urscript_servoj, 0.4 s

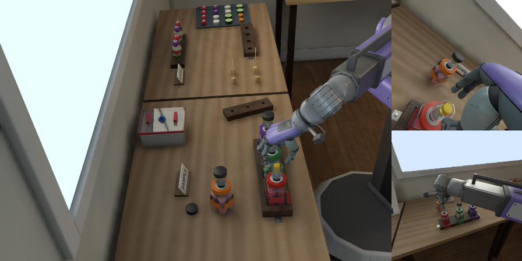R joints -30 98 120 -33 -79 60, 670 255 192, 1 -2 -100, 88 -48 2, 43, tips 15 19 122, 24 78 123, 6 77 123, -8 30 73, -18 31 64. Torso joints 684. Base. Camera 1130 1054 1071, -21 -74 -64, -93 34 -9
servoj([-0.5253, 1.7174, 0.120, -0.5704, -1.3782, 1.0394])
rq_move(136)
set_thumb([0.015, 0.019, 0.122])
set_index([0.024, 0.078, 0.123])
set_middle([0.006, 0.077, 0.123])
set_ring([-0.008, 0.030, 0.073])
set_little([-0.018, 0.031, 0.064])
set_torso([0.684])
set_base([0.000, 0.000, 0.0000])

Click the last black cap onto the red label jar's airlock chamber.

servoj([-0.4428, 1.7621, 0.138, -0.4599, -1.2830, 0.7684])
rq_move(106)
set_thumb([0.015, 0.013, 0.122])
set_index([0.024, 0.083, 0.123])
set_middle([0.006, 0.082, 0.123])
set_ring([-0.009, 0.031, 0.077])
set_little([-0.018, 0.032, 0.070])
